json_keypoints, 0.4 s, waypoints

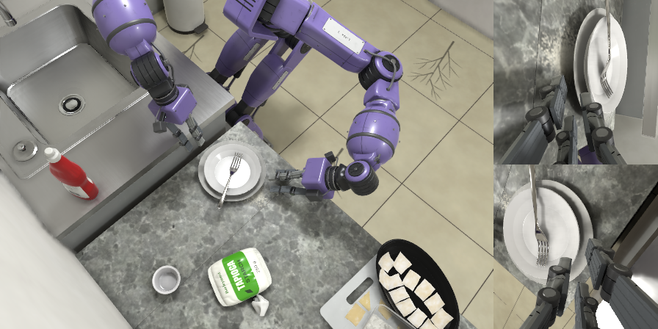R 439 350 117, -18 35 -92, 41 -82 -39, 13. L 304 555 44, 48 -65 -59, 36 -47 81, 12. Camera 660 854 1044, -28 -35 -90, -81 58 3
{"right": {"points": [459.9, 307.6, 227.2, 431.9, 363.2, 123.3, 445.3, 336.5, 110.5]}, "left": {"points": [245.6, 632.8, 114.5, 309.4, 547.6, 56.8, 298.1, 562.6, 30.9]}}

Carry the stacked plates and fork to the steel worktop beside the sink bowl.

{"right": {"points": [459.8, 307.7, 227.2, 431.8, 363.2, 123.3, 445.2, 336.5, 110.5]}, "left": {"points": [266.1, 605.3, 94.2, 329.8, 520.3, 36.1, 318.3, 535.4, 10.3]}}
